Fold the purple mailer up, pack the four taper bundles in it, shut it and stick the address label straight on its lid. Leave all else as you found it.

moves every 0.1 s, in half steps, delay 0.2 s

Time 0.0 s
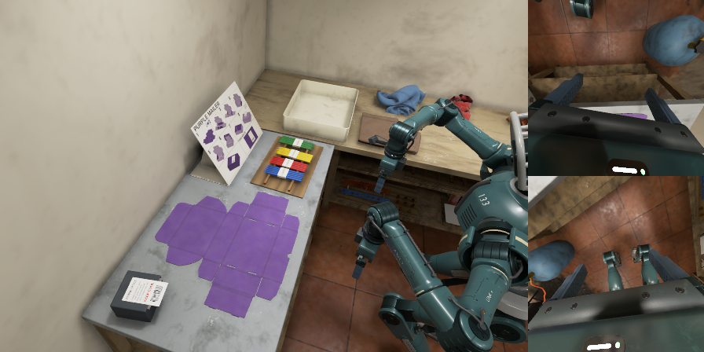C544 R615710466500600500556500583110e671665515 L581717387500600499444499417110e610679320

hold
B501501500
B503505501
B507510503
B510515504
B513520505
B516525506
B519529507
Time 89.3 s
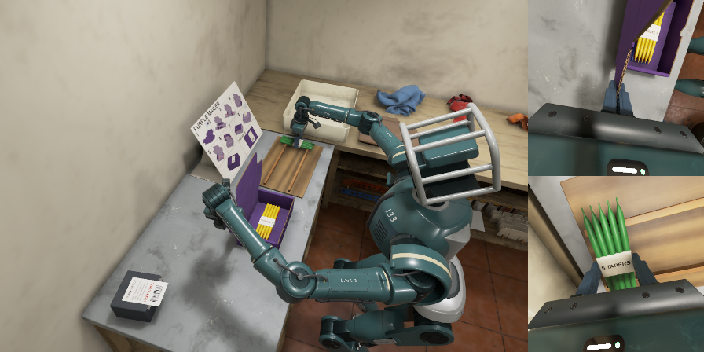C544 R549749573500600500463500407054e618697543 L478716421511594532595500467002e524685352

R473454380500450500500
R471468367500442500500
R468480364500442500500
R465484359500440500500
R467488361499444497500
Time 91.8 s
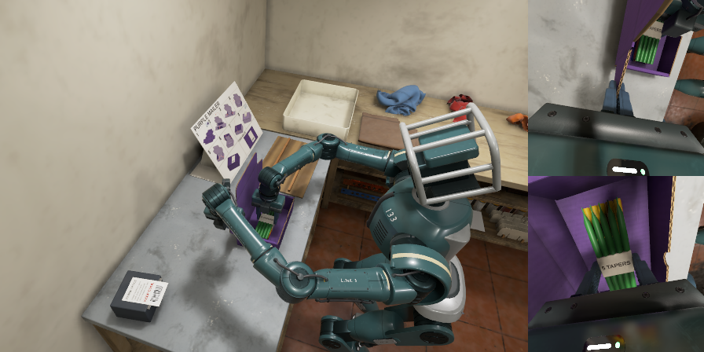C544 R510746448500600500595500468054e566695499 L478716421511594532595500467002e524685352

hold
R500500500
hold
hold
hold
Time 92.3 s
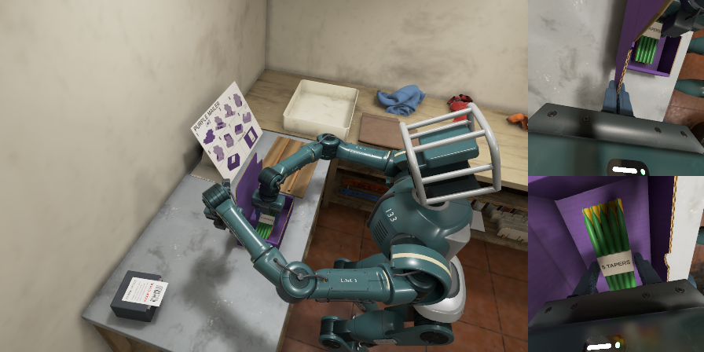C544 R510746449500600500595500468066e566696499 L478716421511594532595500467002e524685352

hold
R507456511498504499470
R517414526497508501500
R535406555491522503500
R552426580485538501500
R557440592472560497500
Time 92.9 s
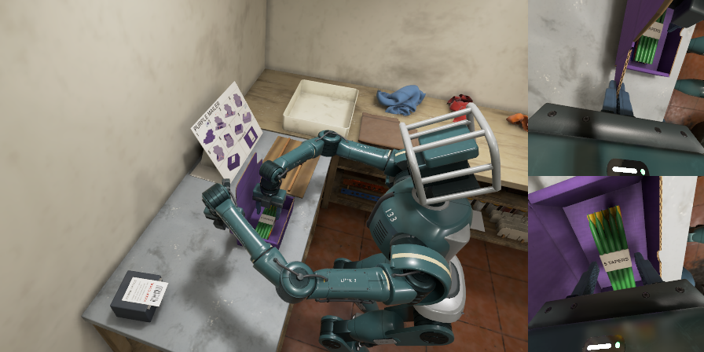C544 R511738451499600499594500466059e567692502 L478716421511594532594500467002e524685352

R553446584460576494500
R547452578451586490500
R538456567447586489500
R524456556444584486500
R511454545440580483500e583516550
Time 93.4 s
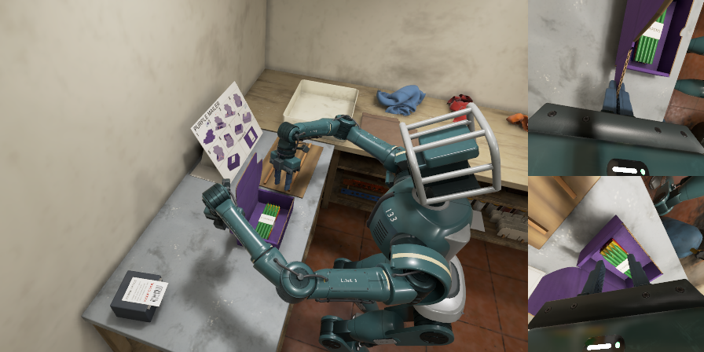C544 R524721472494596473562482424040e587691527 L478716421511594532595500467002e524685352

R498452539435574475500
R491450535431566467500
R483452534431560459500
R479454533430556450500
R473458531432552443500
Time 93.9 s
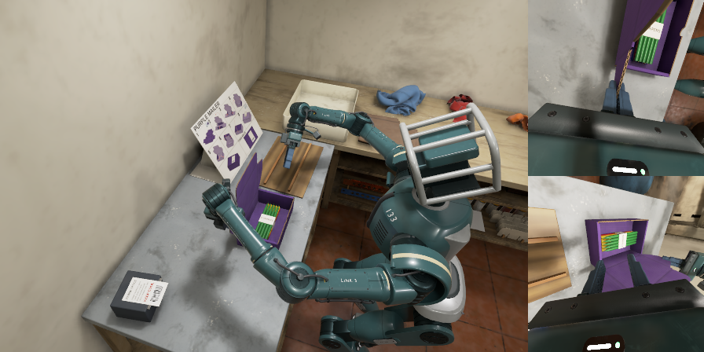C544 R527709484478572435495432427040e606696539 L479716421511594532595500467002e524685352

R470462528436546438500
R460466521438542432500
R455472509439534428500
R446474493436528425500
R441476481433522426500
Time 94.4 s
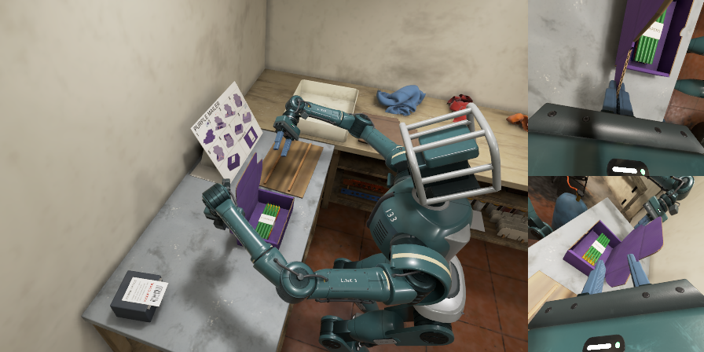C544 R519698492471539413433427489040e607699539 L479716421511594532595500467002e524685352

R436478471431516426500
R438482470436512431500
R461490479459506458500
hold
R498500499
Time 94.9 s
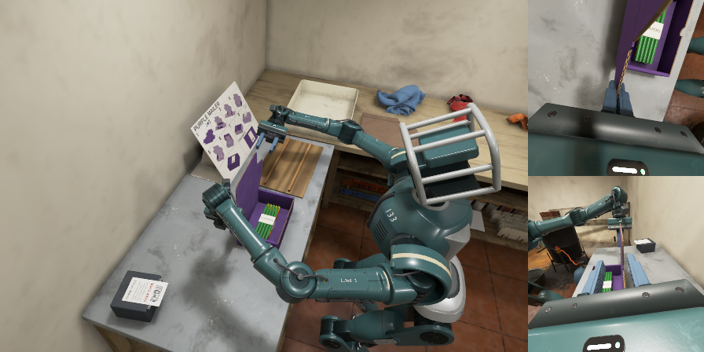C544 R504692487469504405405493531040e594703532 L479716421511594532594500467002e524685352

R500500500
R499500496500500500490
R493500481
R487500462
R484500451
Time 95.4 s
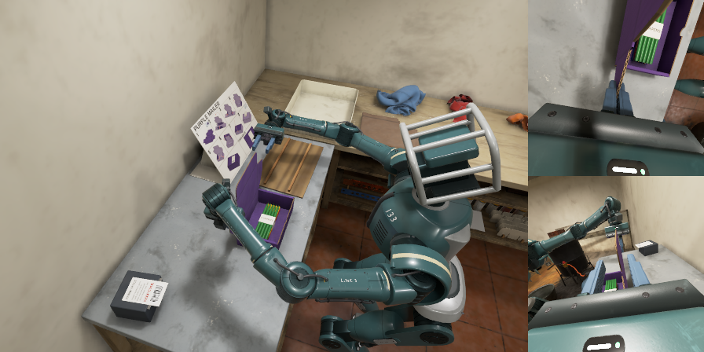C544 R502692485468500405405501532037e593704531 L479716421511594532595500467002e524685352

R486500453500500500470
R490502472
R495502490
hold
hold
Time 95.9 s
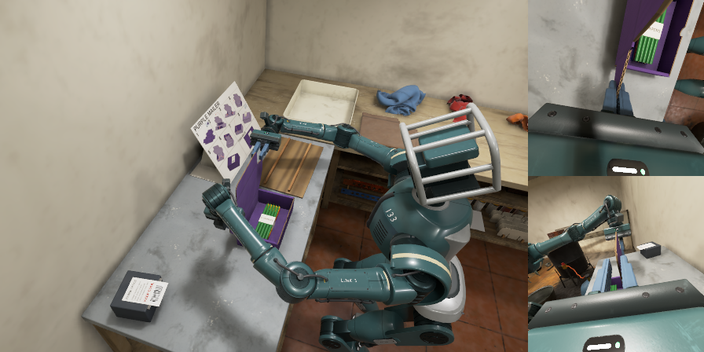C544 R498692475469500405405501531013e590705528 L479716421511594532595500467002e524685352

hold
R503500499503500505500
R516502495514500540500
R528508490528500578500
R533514488534498597500
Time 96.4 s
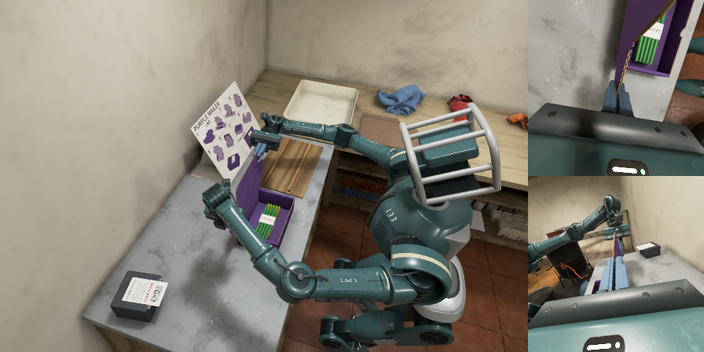C544 R498692475468500405405500532002e590705529 L479716421511594532594500467002e524685352

R531520489537498602500
R526526491536500604500e523536505
R521532492535500601500e518536502
R516536495535498601500
R509538497535498601500
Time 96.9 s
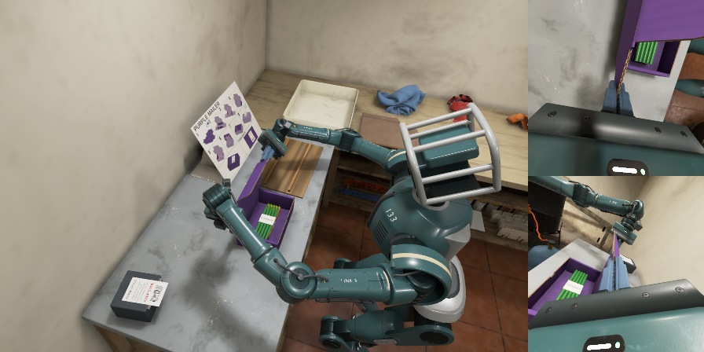C544 R506695473468500405439424521002e596713531 L479716421511594532594500467002e524685352

R502540501537500602500
R495538503537500600500
R488536505537500602500
R484534505534500603500
R477528507534500603500
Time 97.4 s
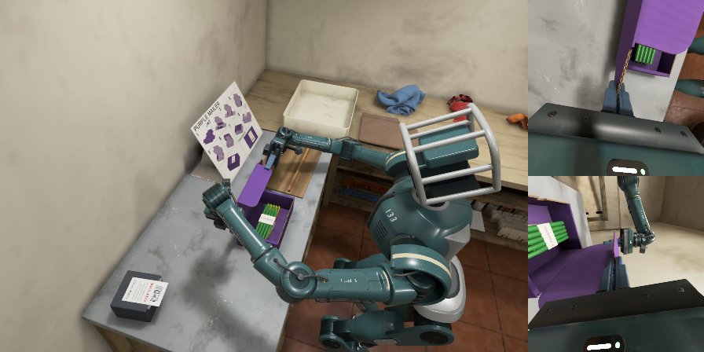C544 R508705472468500405524403492002e598724528 L478716421511594532595500467002e524685352

R477522507532500592500
R491506501512502535500
R510490495490502472524
R519482493478500436500
R518478495474500429500
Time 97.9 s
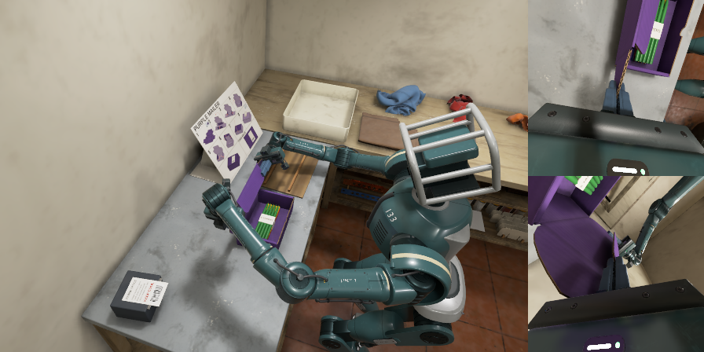C544 R503711474469500405581447473002e594729522 L478716421511594532594500467002e524685352

R515482499474500429500
R514480502478500432519
R516484522484500451500
R519490546493500475500
R520488567513498498500
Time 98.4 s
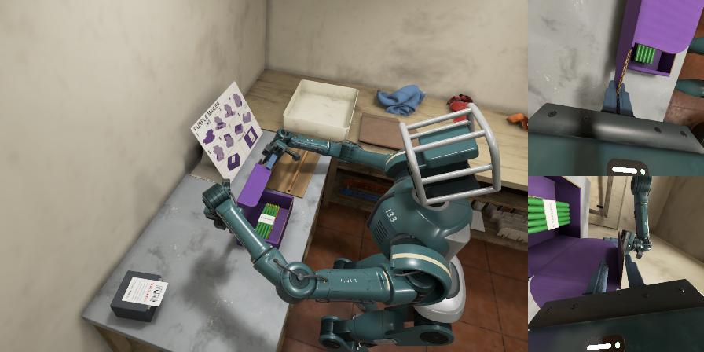C544 R508706473468500405535407489035e598725527 L478716421511594532595500467002e524685352

R520482576534496517500
R516482568554492534500
R509486557566486544500
R502490545573480547500
R497496537575476541500
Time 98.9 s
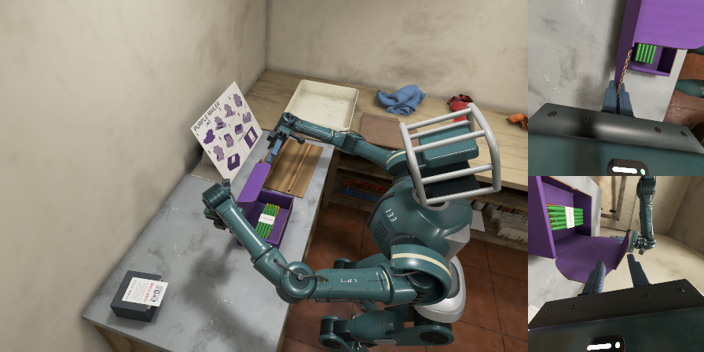C544 R513702489470517406536411472040e600716533 L478716421511594532595500467002e524685352

R491506529574470532500
R486514523576462526500
R484522516573456521500
R483528513574452519500
R482536511571448514500
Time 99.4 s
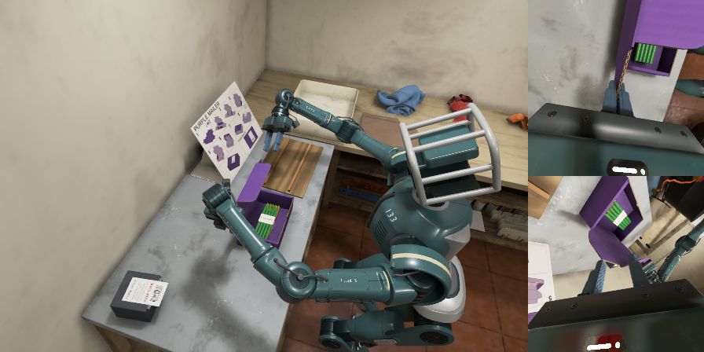C544 R511703498477564427572461443040e591699530 L478716421511594532595500467002e524685352

R479536506566448511500
R485524501542466505500
hold
hold
hold
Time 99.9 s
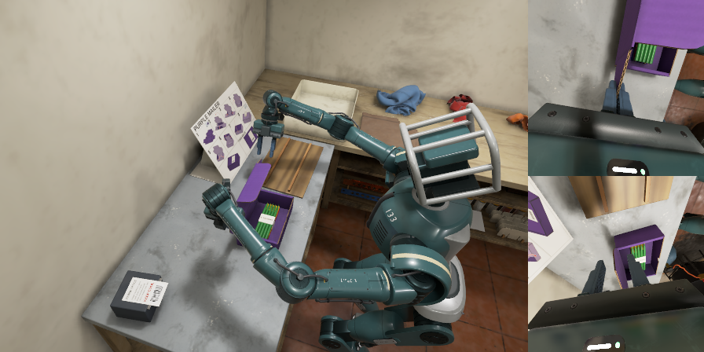C544 R507710500491594466595498468040e581688521 L478716421511594532595500467002e524685352

R495516484500500500490
R487530469
R483536461
R484534464500500500471
R490522478
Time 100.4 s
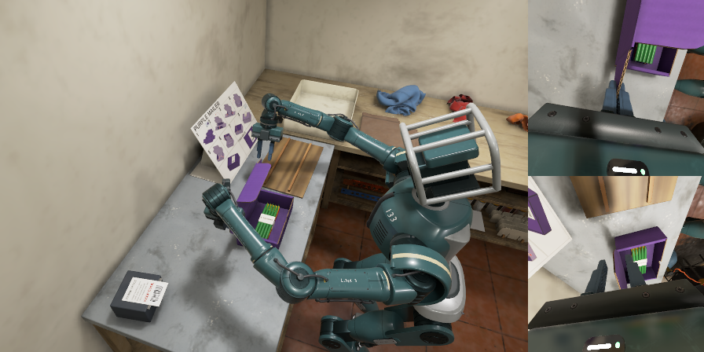C544 R506713497491594467595499469029e580690521 L478716421511594532595500467002e524685352

hold
R500500500
hold
hold
R503500499499504502500 L503500499501496498500
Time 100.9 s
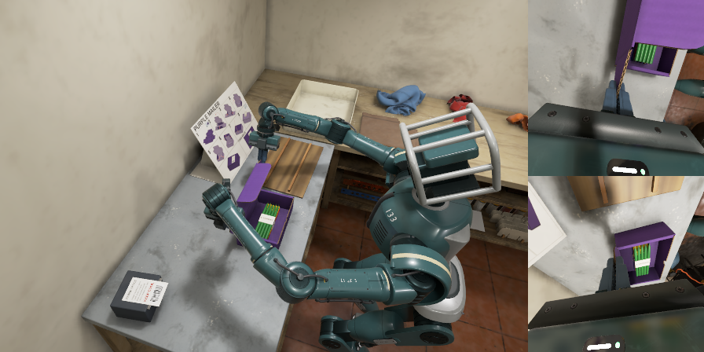C544 R503718492491594468595499469003e579692519 L479716421511594532594500467002e524685352

R510500495500526500500 L511502497499474497500
R518500489500550500500 L523502495498450499500
R524500485500562500500 L531502495498436499500
R524500483500564500500 L532502498498434499500
R521500479500564500500 L529504501498434499500
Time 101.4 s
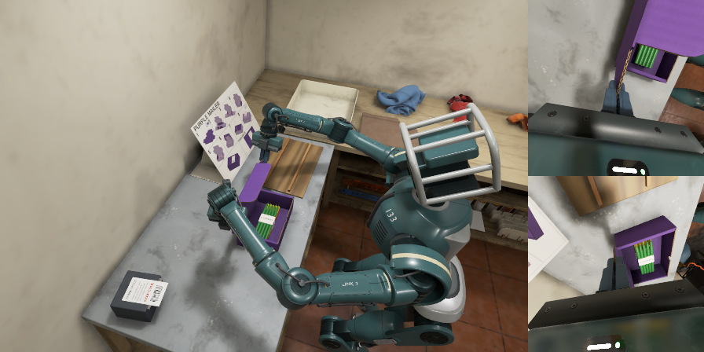C544 R506718491485594470588499452002e582694523 L481716420505594534599500485002e524686347

R520500477500566500500 L530504505497432501500
R516500476500566500500 L529504509497434501500
R513500473499566502500 L527504513499434502500
R511502472501566503500 L525504514499434504500
R507502471501564504500 L524504518500434506500
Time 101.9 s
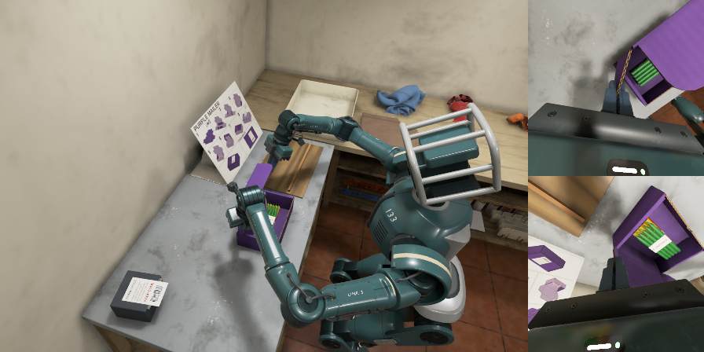C544 R511718486470594484547500412002e589695528 L489716421485594532590500543002e526685337

R506504468500564506500e483484486 L523504520501432509500
R507506466499564510500e480486483 L522506522505434510500
R507508466499562516500e477496480 L522508522508436515500
R508512469500558525500 L524512518512440523500
R517524474505542537500 L526522510516458536500
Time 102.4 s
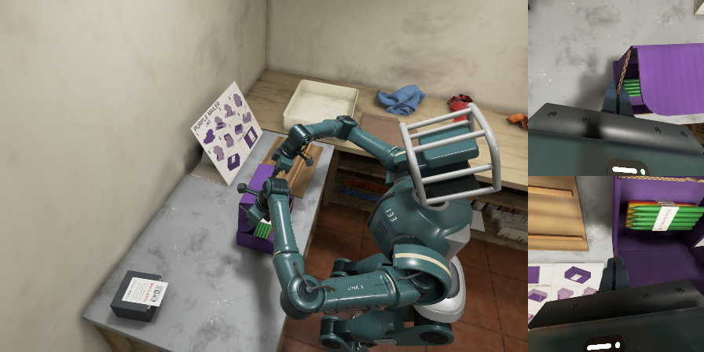C544 R514719478460592505490501401002e586692526 L496717426466592520551500586002e526681342

R523534480511524552500 L530532503520476550500e499506502
R527542488518506556500 L529540495519494559500
R525544493521498553520 L526540491515502557500
R518528495514496534500 L516526495509504538500
hold
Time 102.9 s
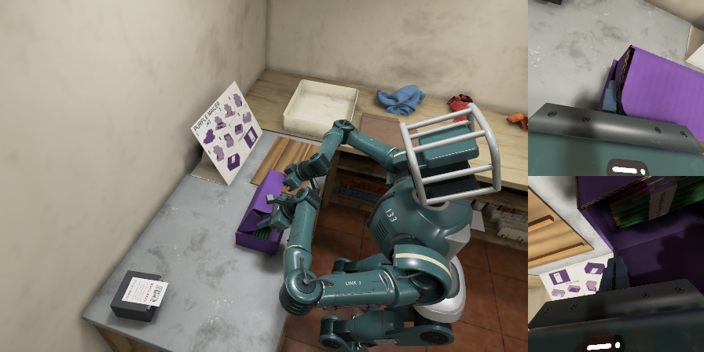C544 R518725472433570526460495409002e586698526 L503724428432570519521495598003e525682344

R500502500
R504500499501498498500 L498500499
R527490500505492497500
R551476504510484495540
R561462519518474489540
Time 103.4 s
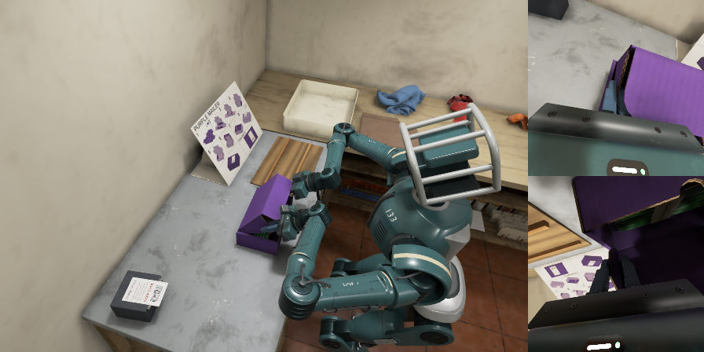C544 R521729472423557528463495407023e588702527 L505727427422558523524494597002e525685343

R555454539523464480540
R531450548529456469534
R507450544529448461500
R492450533529444457500
R487452521527444454500
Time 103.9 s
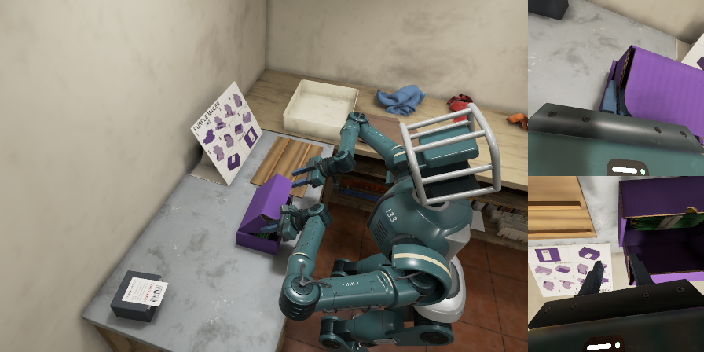C544 R533719478425564518489515402051e603693537 L505727427422558523524494597002e525685343

R484456505525444454500e471452480
R480460489524442451500
R476464478522442452500
R472466468522440452500
R467472458520442452500
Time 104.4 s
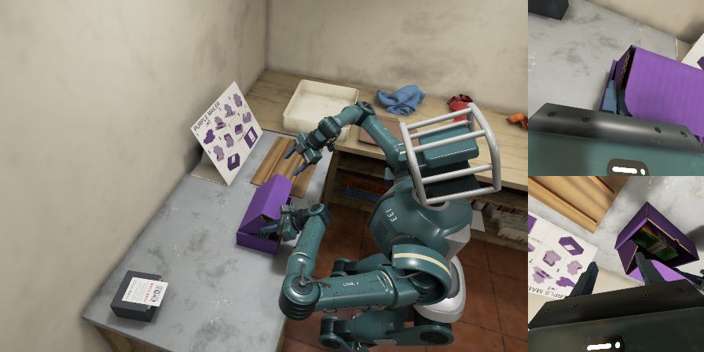C544 R530707482451587504546530417067e602681536 L505727427422558523524495597002e525685343

R465480445517442453500e417444411
R467498433510452461500e434442410
R473512426503464470500e445466417
R479528420495474475500e447498429
R486534426491482482500
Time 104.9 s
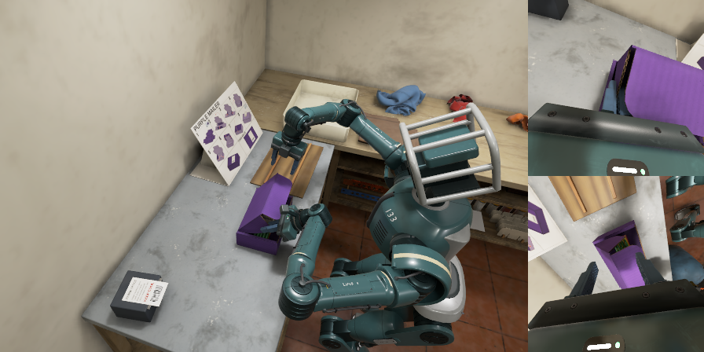C544 R522701470489599503589511456067e582668516 L505727427422558523524495597002e525685343

R492524453495490490500
R497508484
hold
hold
hold
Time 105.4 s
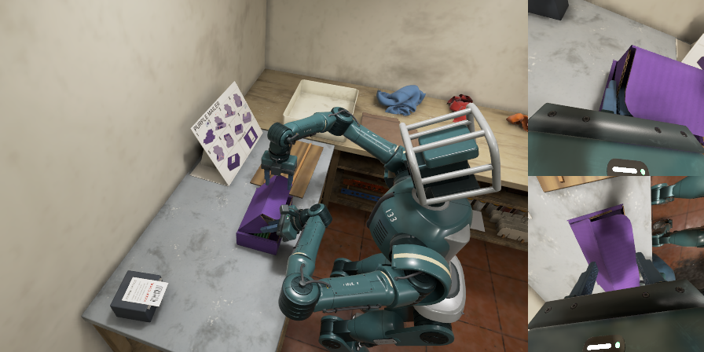C544 R518707455504600499595496469067e572669503 L505727427422558523524495597002e525685343

hold
R499500502
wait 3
R497512501498500499492
R494522504498498499500 L500500500499500502520
R494528506500498500500
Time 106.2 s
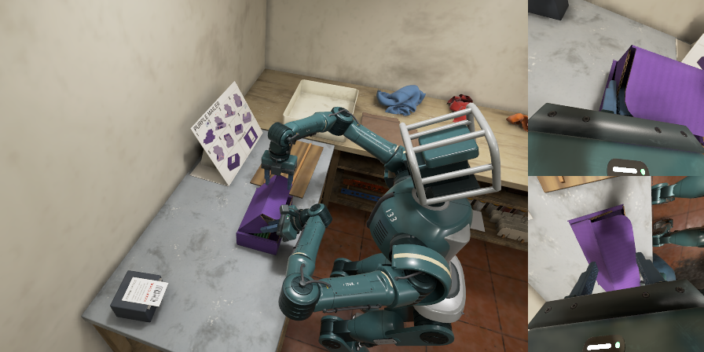C544 R518707456503600499595497469067e573669503 L505727427422558523524495597002e525685343

R494526504 L505498497497500501500
R497518503500498500500 L531484476493506502500
L549472453487516502540
L523482440472538489540
L482502444460558475540e554470379
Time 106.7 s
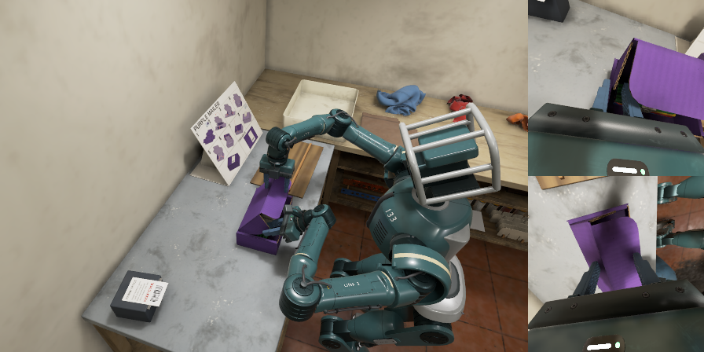C544 R517712457503600499596497471060e572672505 L509725424422558524528498596026e525684342

L463510457457566465540e553470399
L465510472460566462500
L473508491463570465500
L480508508470578469500
L486510523474586475500
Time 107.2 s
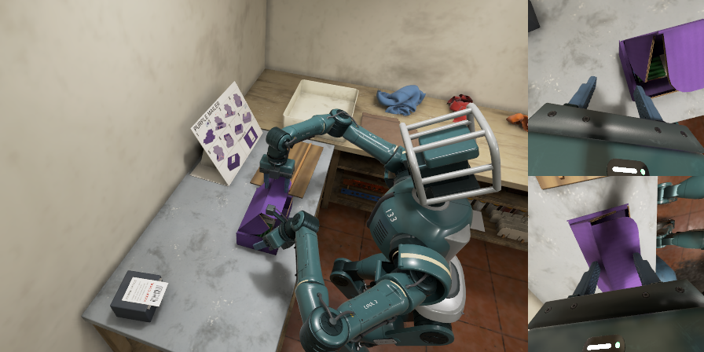C544 R517712457503600499596497471060e572672505 L504725413454582533573514567071e535678320

L492514533480594477500
L494522540485594481500
L497536541493588483500
R498506499503500505489 L500548534495568488500
R493516502507500519500 L500552519498536493500
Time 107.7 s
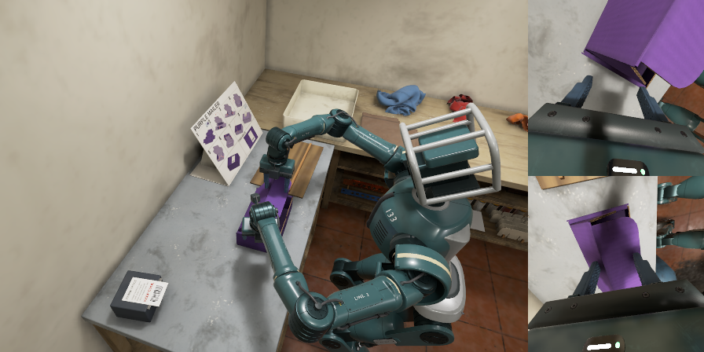C544 R517712457503600499596497471060e572672505 L501729420499594535600504494080e530680329

R491526503509500530480 L501544504
R492534504512500535500 L500526500
R495542503512502535500 L501522498498500499500
R502550501511502537500
R509552497510500535500
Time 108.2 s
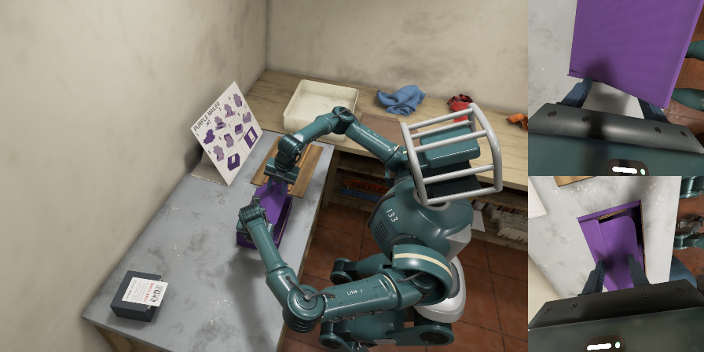C544 R516717457481598506594520471039e575672509 L501736424509594534596501471080e527686337

R514552496510500528500
R514548496507500519500
R514546496502500507500
R514542496496500492507
R516536495491500474500
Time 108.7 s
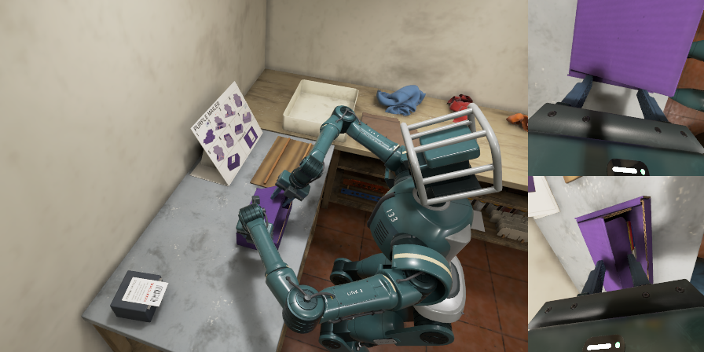C544 R520728456456589513585546474040e578675515 L501736424509593534596501471080e527686336

R521530494489500461508 L500508494
R523526493487500456500 L497480484e504482495
R523524493487500456500 L477454465495498503496
R519520493486500460500 L440436439496494518500
R512520495489500467500 L404446419495490534500
